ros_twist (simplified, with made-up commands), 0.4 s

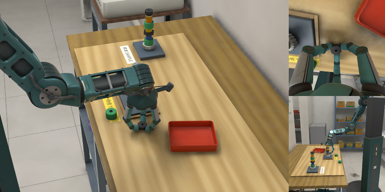R 180 441 29, 0 0 -100, 60 -80 0, 28, tips 0 -24 152, 18 11 152, -18 11 151. Base. Camera 878 -333 962, -52 59 -62, 75 67 0

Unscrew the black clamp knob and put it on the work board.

twist: {linear: {x: 0.000, y: 0.000, z: 0.000}, angular: {x: 0.00, y: 0.00, z: 0.00}}
gripper: {position: 0.040}
thumb: {thumb_x: 0.000, thumb_y: -0.014, thumb_z: 0.000}
index: {index_x: 0.016, index_y: 0.009, index_z: 0.001}
middle: {middle_x: -0.013, middle_y: 0.009, middle_z: 0.001}
cmd_vel: {linear: {x: 0.000, y: 0.000}, angular: {z: 0.000}}
